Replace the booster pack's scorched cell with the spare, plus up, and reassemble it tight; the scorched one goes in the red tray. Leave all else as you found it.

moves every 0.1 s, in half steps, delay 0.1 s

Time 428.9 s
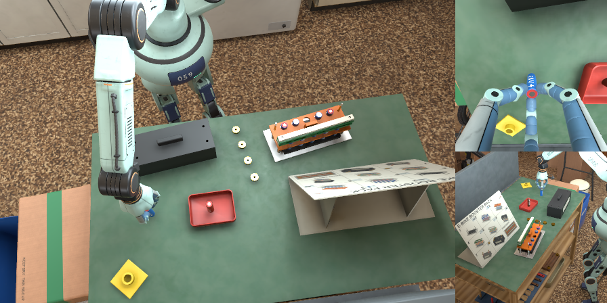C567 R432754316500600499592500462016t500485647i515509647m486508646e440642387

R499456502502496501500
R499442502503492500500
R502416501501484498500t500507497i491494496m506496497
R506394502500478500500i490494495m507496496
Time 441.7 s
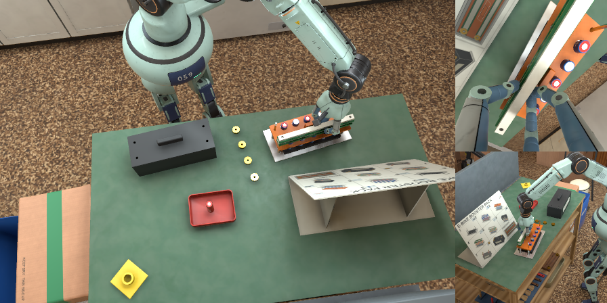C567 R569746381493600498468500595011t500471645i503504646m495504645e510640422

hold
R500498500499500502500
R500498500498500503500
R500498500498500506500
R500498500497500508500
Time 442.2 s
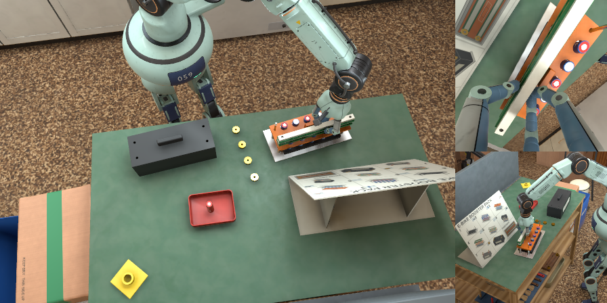C567 R569746381491600497468500595011t500471645i503504646m494504645e511641423

R502498501497500508500
R502496501498502509500
R500496500500502507500
R500494500499500504500
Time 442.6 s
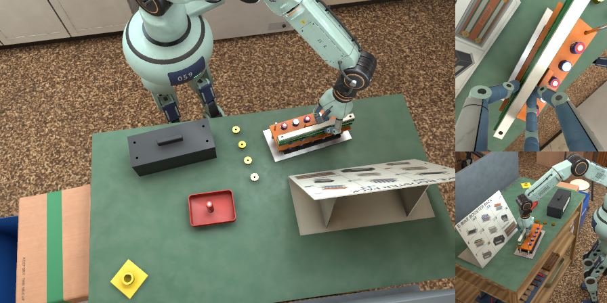C567 R569745381485599496469499595011t500471645i504504646m495504645e513643423

R500486500
R500478500
R500476500498500499500
R500480500
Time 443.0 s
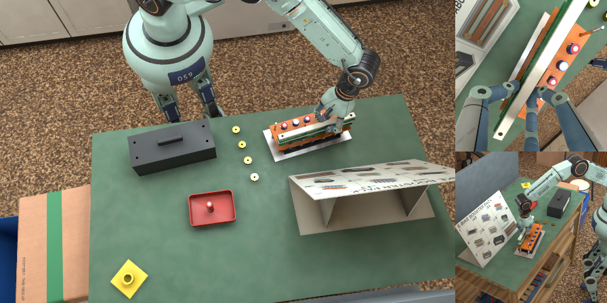C567 R569742381484599495469499595011t500471645i503504646m495504645e512642423

R500488500
hold
hold
hold
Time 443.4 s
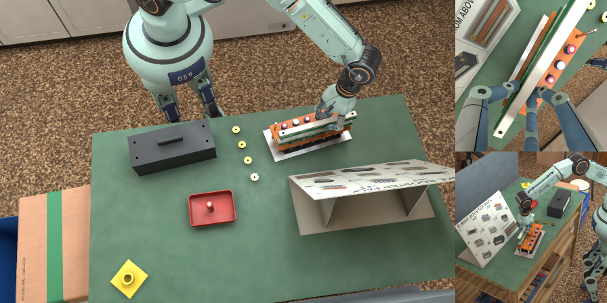C567 R569740381484599495469500595011t500471645i503504646m494504645e511641424

hold
R497498508
R494498518501500498500
R489500532501498498500
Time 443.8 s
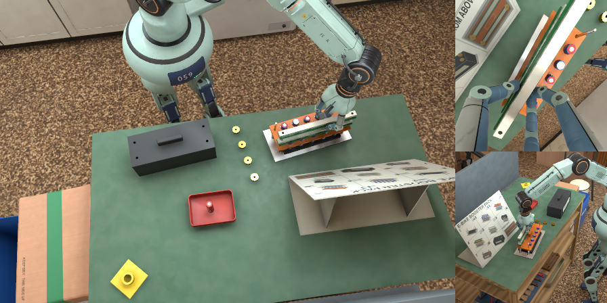C567 R568740381484599495469500595011t500471645i503504646m494504645e511640424

R485500544
R485498546
R486498542500498500500
R491502528
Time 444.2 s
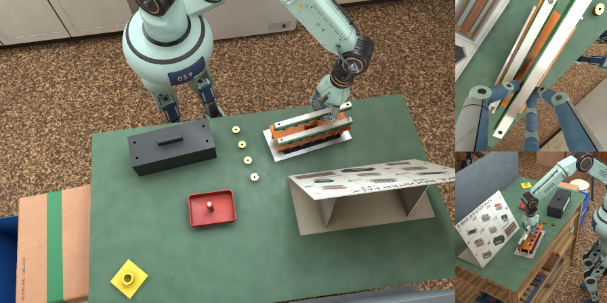C567 R566740390485599495468500595011t500471645i503504646m494504645e509635428

R495506514
R499512504
R500512500
R500512500
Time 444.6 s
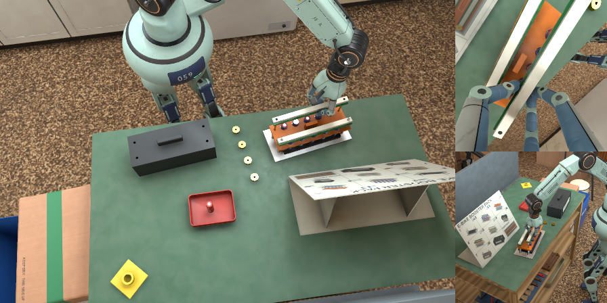C567 R565741394486599495467500594011t500471645i503504646m494504645e509633430

R500510500
hold
hold
hold
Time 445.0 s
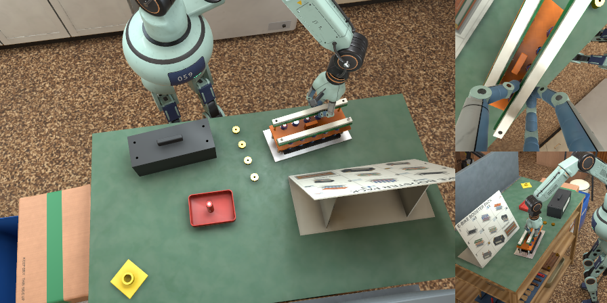C567 R565744394485599495467500594011t500471645i503504646m494504645e509634430

hold
R500500500
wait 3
R500506500
R500512500
R500518500
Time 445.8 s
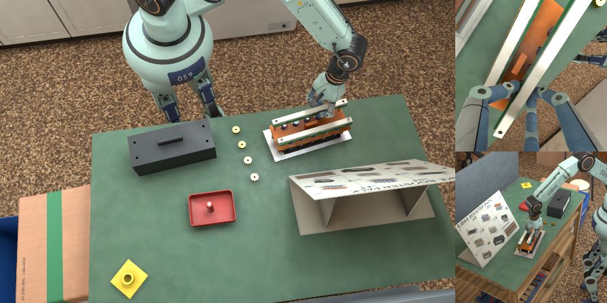C567 R565745394485599495467500594011t500471645i503504646m494504645e510634430

R500524500
R497526500
R498522499t500533483i466479463m533480466
R500512500t500512496i486491490m514492491
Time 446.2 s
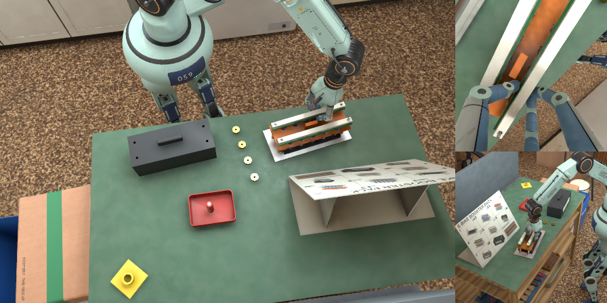C567 R564750394485599495467500594011t500471645i503504646m494504645e511637429

Rt500499500i501500500m499500500
Rt500497500i502501500m498501500
Rt500496500i504502500m496502500
Rt500487500i520510500m481510500
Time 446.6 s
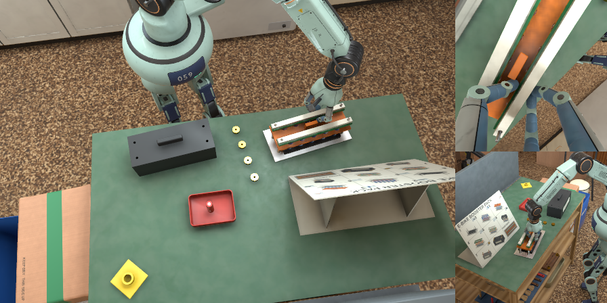C567 R564751394485599495467500594018t500468646i506506647m492505646e512638429

Rt500485500i522511500m481510501
Rt500493501
Rt500503501
Rt500509500i504501500
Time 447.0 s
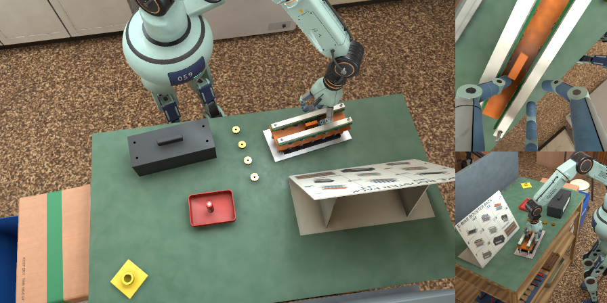C567 R564751394485599495467500594054t500455646i526516646m474515647e512638429

Rt500510500m498501500
Rt500508500
hold
Rt500502500
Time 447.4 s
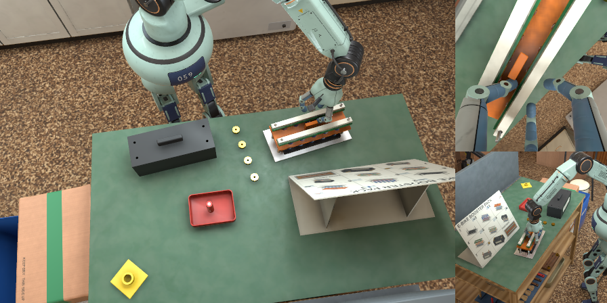C567 R565751394485599495467500594049t500467647i528516646m472516647e512638429

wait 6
R500484500
R500466500501504498500
R500440500498524496500
R496422499495546496500
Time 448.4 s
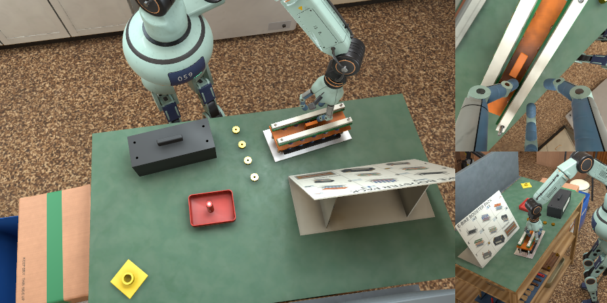C567 R565747394486599495468500595049t500468647i528516646m472516647e510636429

R478424496494560495500
R454442488494568495500
R420466480492576494500
R390488473492582494500
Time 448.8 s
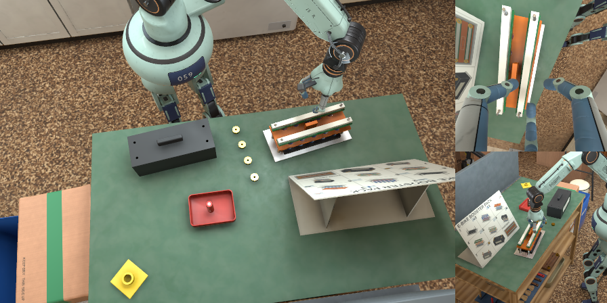C567 R557731392489599496518506598049t500468647i528516646m472516647e498622431

R376498473494584495500
R368500469494590495500
R369500468494590495500
R370500471494588495500
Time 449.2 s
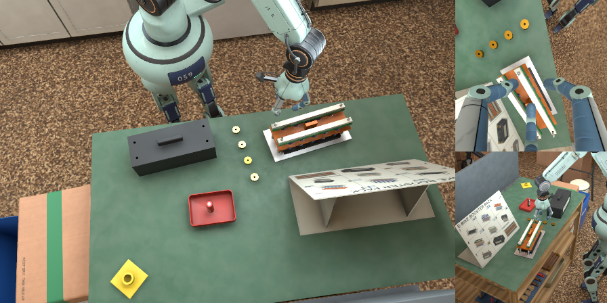C567 R529731386492600497575508565049t500468647i528516646m472516647e481612431

R368500469495590496500
R368498469495590496500
R368498469495590496500
R368500469498590496500
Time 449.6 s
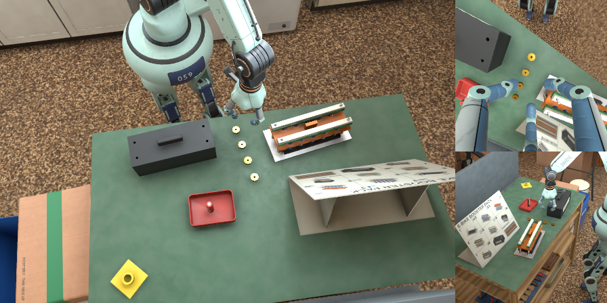C567 R504730380494600498599506511049t500468647i528516646m472516647e470608431

R367500468498590496500
R369500468497590498500
R371500469498588499500
R373500470500586497500
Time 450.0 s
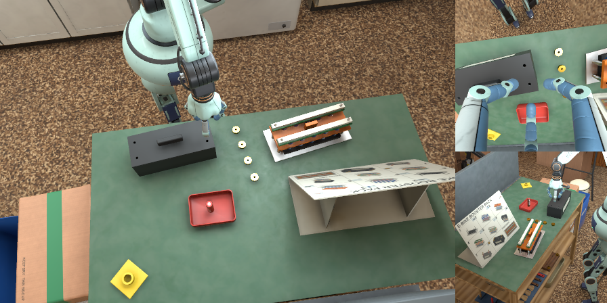C567 R475730374498600499583501445049t500468647i528516646m472516647e458605431

R393504470500576497500
R419510475500564500500t500501500i499500500m501500500
R455518477502546501500t500506498i493496498m507496498
R484522481500530500500t500501500i499500500m501499500
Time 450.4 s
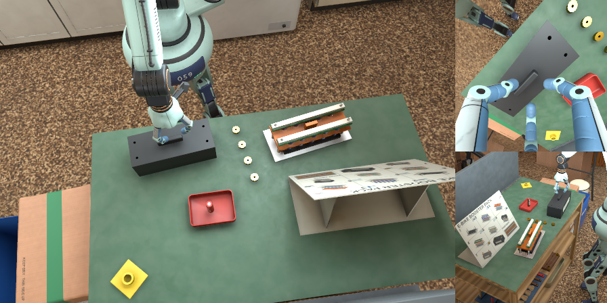C567 R450732368500600500534500406048t500468647i528516646m472516647e449606426

R497514488499514502500
Rt500498501
R500500500500500500500
hold
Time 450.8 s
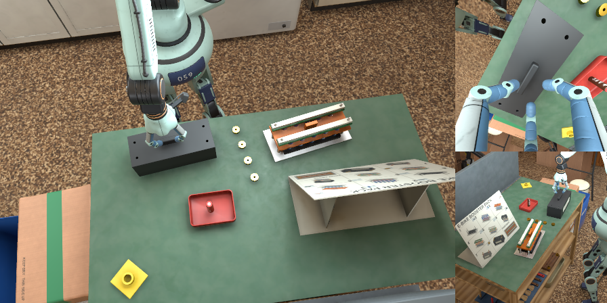C567 R449734366500600500525500403046t500469647i527515646m473515647e449607424

hold
hold
hold
R500512500
R500526500500498500500
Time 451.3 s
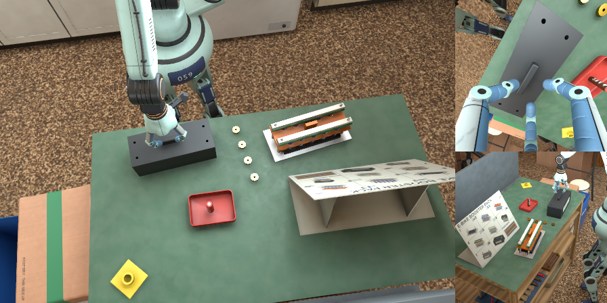C567 R449734366500600500525500403046t500469647i527516646m473515647e449607424

R500536500
R500542500
R500536500
R500528500
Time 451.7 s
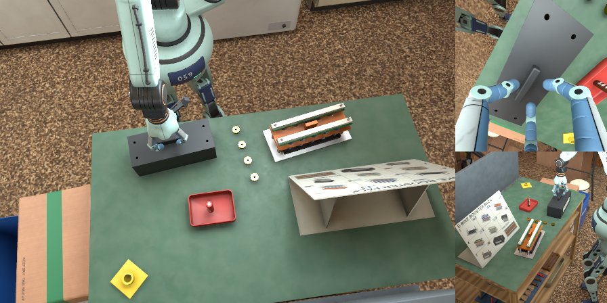C567 R449742366500600500526500403046t500469647i527516646m473515647e449610419

R500516500
hold
hold
Rt500505500i496498500m504498500
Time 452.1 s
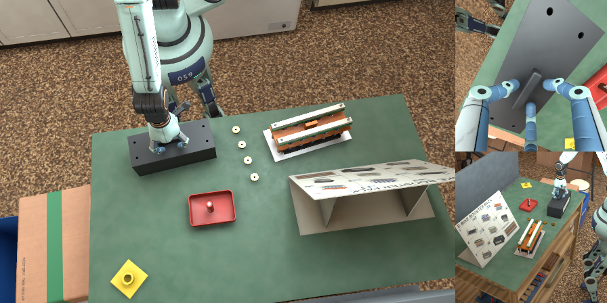C567 R449746366500600500526500403046t500469647i527516646m473515647e449612416

hold
Rt500505500i496498500m504498500
Rt500505500i496498500m504498500
Rt500505500i496498500m504498500
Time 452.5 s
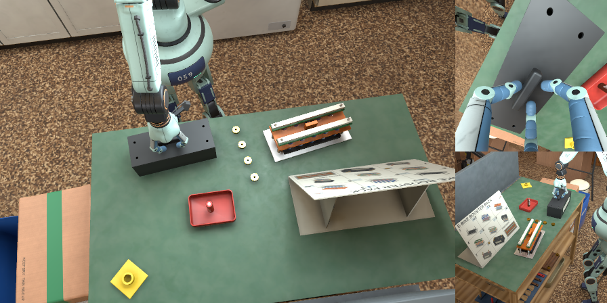C567 R449746366500600500526500403036t500475647i523513646m477513647e449612416

Rt500503500i496497500m504498500
Rt500499500i496497500m504498500
Ri496497500m504498500
Ri496498500m504497500
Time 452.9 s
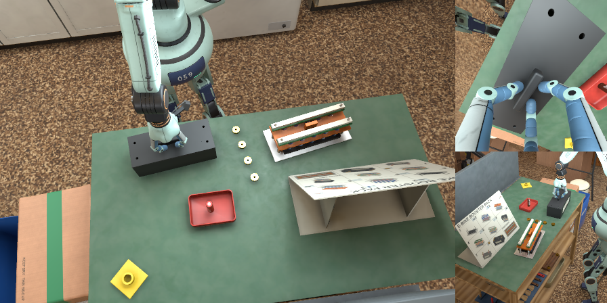C567 R449746366500600500526500403028t500475647i518510646m482511647e449612416

Ri496498500m504497500
Ri496498500m504497500
Ri496498500m505498500
Ri496498500m505498500
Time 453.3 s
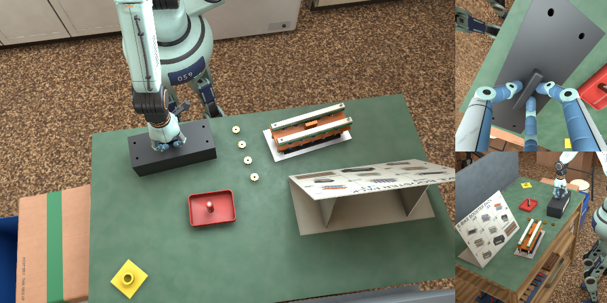C567 R449746366500600500526500403022t500475647i514508647m486508647e449612416

Ri496497500m505498500
Ri496497500m505497500
Ri495497500m505497500
Ri495497500m500499500
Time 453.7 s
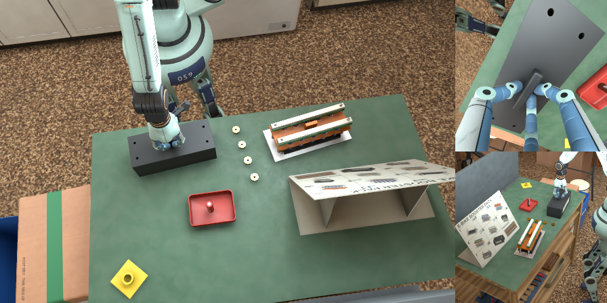C567 R449746366500600500526500403016t500475647i510506647m491506647e449612416

Ri495497499m499500499
Rt500502500i498498499m502498499
Rt500512495i487492491m515491491
Rt500521490i477486481m526485481
